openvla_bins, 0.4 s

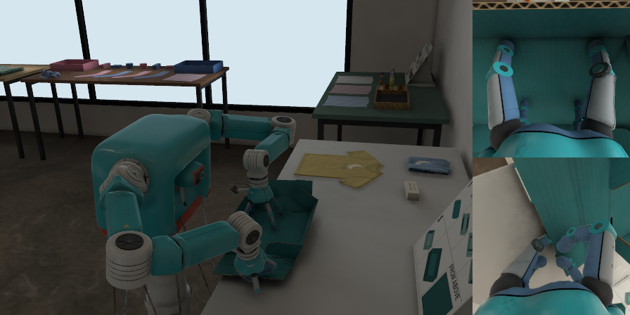R 49 331 1287, 15 74 66, 97 -23 4, 6, tips 0 0 124, 19 0 91, 0 20 91, -19 0 91. L 89 208 1603, 11 94 33, -45 -25 86, 126, tips 0 73 123, 73 0 123, 0 -73 123, -73 0 123. Base. Camera 781, -4 -93 -35

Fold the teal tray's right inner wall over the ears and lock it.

128 128 128 128 128 128 14 128 127 128 128 128 128 128 128 128 128 128 128 129 130 129 133 122 142 237 128 127 127 128 128 128 128 128 128 129 128 128 128 128 128
